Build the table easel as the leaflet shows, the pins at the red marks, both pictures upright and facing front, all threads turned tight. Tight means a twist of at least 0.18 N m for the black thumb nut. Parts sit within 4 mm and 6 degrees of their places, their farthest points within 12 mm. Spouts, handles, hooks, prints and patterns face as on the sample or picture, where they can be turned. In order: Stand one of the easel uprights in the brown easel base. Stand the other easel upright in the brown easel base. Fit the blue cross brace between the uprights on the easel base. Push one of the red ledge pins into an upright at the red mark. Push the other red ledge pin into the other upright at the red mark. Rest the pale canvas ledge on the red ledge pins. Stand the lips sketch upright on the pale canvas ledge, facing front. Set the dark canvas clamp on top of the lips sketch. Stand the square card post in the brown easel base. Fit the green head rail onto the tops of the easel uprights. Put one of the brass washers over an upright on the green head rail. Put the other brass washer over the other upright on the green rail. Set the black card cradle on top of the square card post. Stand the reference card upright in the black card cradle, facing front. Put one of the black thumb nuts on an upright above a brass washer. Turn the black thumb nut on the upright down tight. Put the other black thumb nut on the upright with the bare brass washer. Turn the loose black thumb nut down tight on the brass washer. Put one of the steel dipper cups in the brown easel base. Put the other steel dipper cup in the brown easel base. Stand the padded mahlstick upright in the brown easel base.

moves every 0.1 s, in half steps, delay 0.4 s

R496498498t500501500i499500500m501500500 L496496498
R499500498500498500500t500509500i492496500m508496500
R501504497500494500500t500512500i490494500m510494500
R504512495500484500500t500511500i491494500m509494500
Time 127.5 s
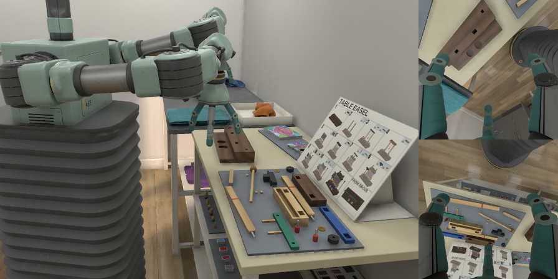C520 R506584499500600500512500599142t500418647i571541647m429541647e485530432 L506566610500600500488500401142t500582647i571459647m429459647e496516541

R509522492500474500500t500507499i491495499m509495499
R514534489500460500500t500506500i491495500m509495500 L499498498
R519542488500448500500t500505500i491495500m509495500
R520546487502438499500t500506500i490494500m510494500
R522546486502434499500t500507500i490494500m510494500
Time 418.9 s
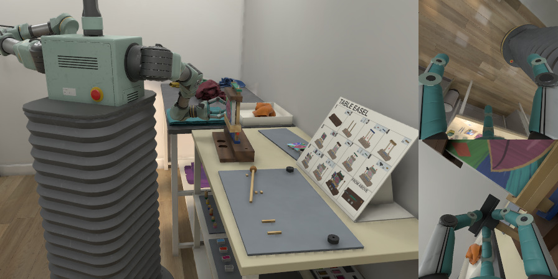C520 R525609664599488491512599497023t500479646i518505644m482506644e482564623 L349574650500600499595500467142t500582646i572459646m428459646e285531627

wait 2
R500512493t500523488i479493488m523492486
R497514492t500530482i470488479m531487477
R497518492t500530481m532487477
R497520492i471487479m532486476
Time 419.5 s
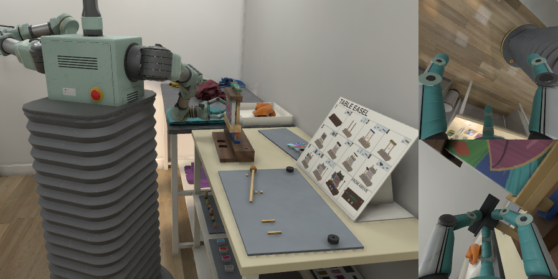C520 R525609664599487491512599497023t500478645i517505644m482505644e482565623 L349574650500600499595500467142t500582646i572459646m428459646e285531628

R497518492i471486479
R496518490t500528483i469486476m533485475
R496518490
R496518490
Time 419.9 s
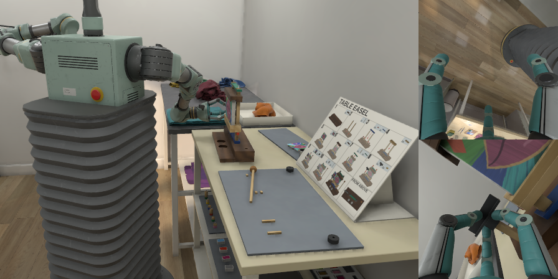C520 R526610664599488491512599497021t500479645i516506644m483506644e482566622 L349574650500600499595500467142t500582646i572459646m428459646e285531628

hold
hold
hold
hold
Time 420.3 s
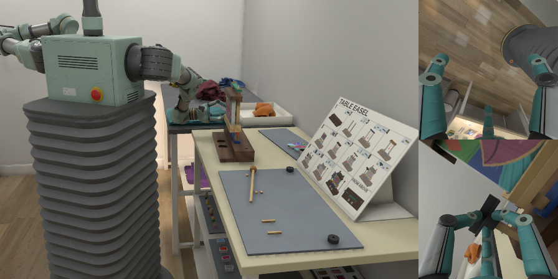C520 R526612664599487492512599497021t500479645i516506644m482506645e481568622 L349574650500600499595500467142t500582646i572459646m428459646e285531627

hold
R497510492e501520494
R497516492e502528489
R497520492e501534487
R497522492e498532489
R497520492
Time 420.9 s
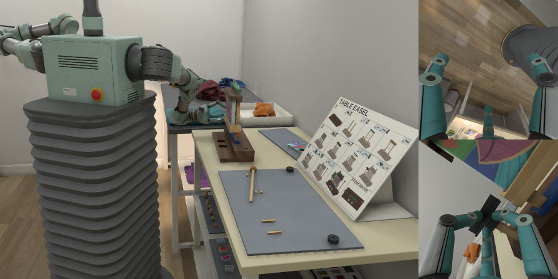C520 R525613664599487492513599497021t500480645i516507644m482506645e481569622 L349574650500600499595500467142t500582646i572459646m428459646e285531627

hold
hold
hold
hold
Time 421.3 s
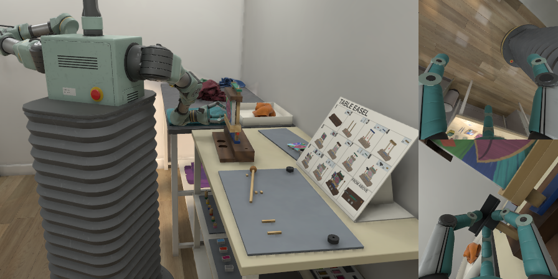C520 R525614664599486492513599497021t500479645i516506644m483506645e481573620 L349574650500600499595500467142t500582646i572459646m428459646e285531627

R498508494498500504500t500516493i483493490m518492489
R501500494500500500500t500501500i499500500m501500500
R501498494t500499500i501501500m499501500
Rt500498500i502502500m498502500
Rt500496500i502503500m497503500
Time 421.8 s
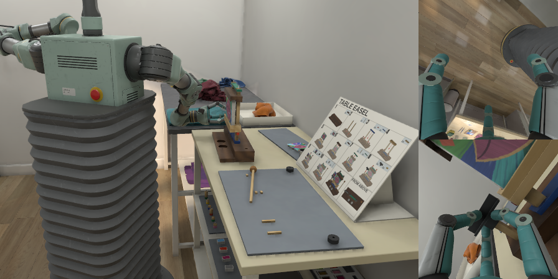C520 R525614664599486492514599497022t500478645i516505643m483505644e481574620 L349574650500600499595500467142t500582646i572459646m428459646e285531628

R501494494t500494501i505506501m494506501
Rt500493501i506508502m495507501
Rt500492501m496506501
Ri503504501m498505501
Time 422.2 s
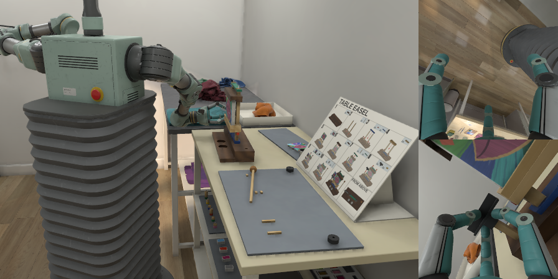C520 R525614664599485492515599497026t500476645i519505644m481505645e481574620 L349574650500600499595500467142t500582646i572459646m428459646e285531627

Rt500500501i502502501
Rt500503500
Ri501501500
R499496491i500501500
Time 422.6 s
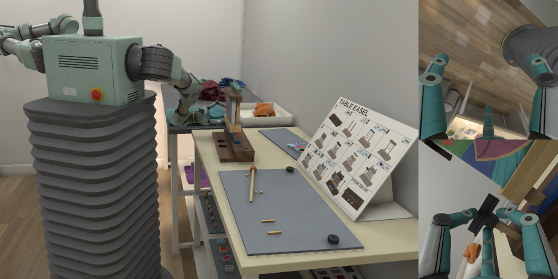C520 R526614664599486492514599497041t500469646i524512646m475512646e481573620 L349574650500600499595500467142t500582646i572459646m428459646e285531627

Rt500501500
hold
hold
hold
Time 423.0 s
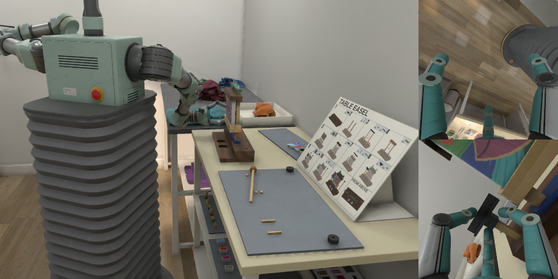C520 R526614664599486492514599497044t500469646i526514646m475514646e482573620 L349574650500600499595500467142t500582646i572459646m428459646e285531627

R482496497500500512500
R461492499502500525500
R440468503502500537500
R435436501504500540500
R450394499503500531500
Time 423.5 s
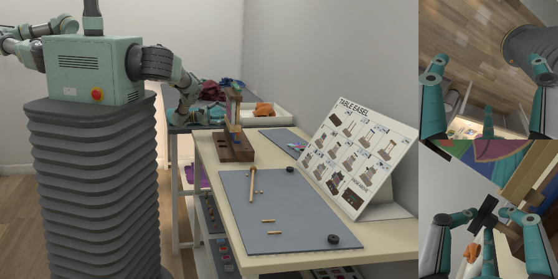C520 R525614664599486492514599497043t500470646i526515646m475514646e482573620 L349574650500600499595500467142t500582646i572459646m428459646e285531627

R472364497
R491358494
R500370496
R501404494
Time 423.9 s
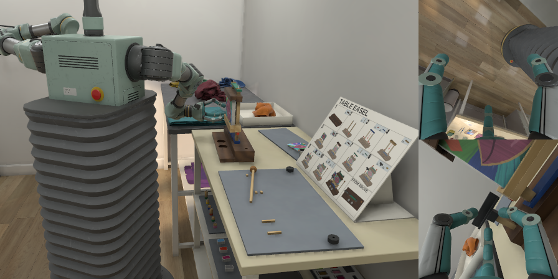C520 R518611665600502492498600498043t500470646i526515646m475515646e482561624 L349574650500600499595500467142t500582646i572459646m428459646e285531627

R502434496
R501464497
hold
hold
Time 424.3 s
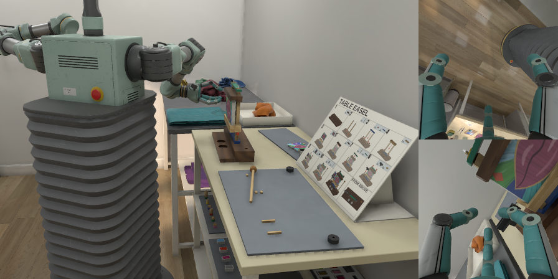C520 R514590665599510492490600499043t500470646i526515646m475515646e484536626 L349574650500600499595500467142t500582646i572459646m428459646e285531627

hold
hold
hold
R503498498
